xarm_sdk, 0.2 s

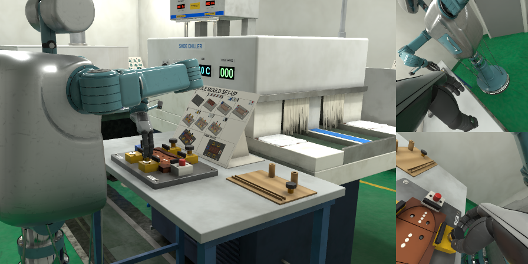R 361 -58 84, 0 0 -100, -54 -84 0, 27, tips 15 26 125, 24 69 126, 7 67 125. L 419 422 152, 0 0 -100, 43 90 0, 64, tips 15 -7 124, 21 -87 126, 4 -86 125. Base. Camera -454 -997 442, 74 64 -23, 66 -75 1
right.set_servo_cartesian([361.4, -58.0, 84.3, -179.8, 0.1, -32.6])
right.set_gripper_position(239)
right.move_thumb(15.0, 26.2, 124.6)
right.move_index(23.7, 68.9, 125.6)
right.move_middle(6.7, 67.5, 125.2)
left.set_servo_cartesian([418.9, 422.5, 152.4, 180.0, -0.3, 154.5])
left.set_gripper_position(570)
left.move_thumb(15.0, -6.9, 124.4)
left.move_index(21.1, -86.6, 125.7)
left.move_middle(3.9, -86.1, 125.2)
base.move(0.0, 0.0, 0.0)

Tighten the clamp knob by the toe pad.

right.set_servo_cartesian([362.4, -58.3, 83.5, -179.9, 0.2, -51.2])
right.set_gripper_position(97)
right.move_thumb(16.0, 35.6, 121.6)
right.move_index(22.8, 62.7, 124.1)
right.move_middle(6.2, 64.5, 123.6)
left.set_servo_cartesian([418.8, 422.8, 152.3, 180.0, -0.2, 154.5])
left.set_gripper_position(572)
left.move_index(21.2, -87.0, 125.8)
left.move_middle(3.9, -85.7, 125.3)
